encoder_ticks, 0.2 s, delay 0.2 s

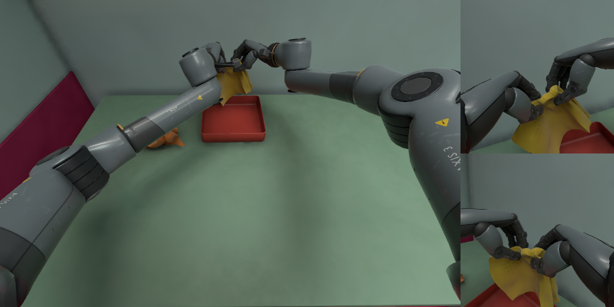R joints 89 33 -113 45 36 22 111, 827 -19 185, 18 62 -76, 88 25 42, 2, tips 18 39 122, 24 57 124, 6 57 124, -13 54 121. L joints 61 26 -52 69 6 -45 80, 818 26 186, 52 -27 -81, -85 -15 -50, 1, tips 16 -39 122, 24 -55 124, 6 -57 125, -13 -51 121. Torso joints 582. Base. Head 0 49. Camera 129 0 534, 66 0 -75, 0 -100 0
3064,2428,761,2561,2460,2293,3306,2,18,39,122,24,57,124,6,57,124,-13,54,121,2742,2349,1462,2835,2121,1540,2962,1,16,-39,122,24,-55,124,6,-57,125,-13,-51,121,582,0,0,2048,2047,2602

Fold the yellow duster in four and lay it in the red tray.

3071,2427,753,2562,2457,2291,3312,0,18,45,119,24,52,122,6,54,123,-13,54,120,2737,2350,1465,2839,2115,1543,2969,0,19,-53,117,23,-46,120,6,-51,122,-13,-51,121,582,0,0,2048,2047,2602
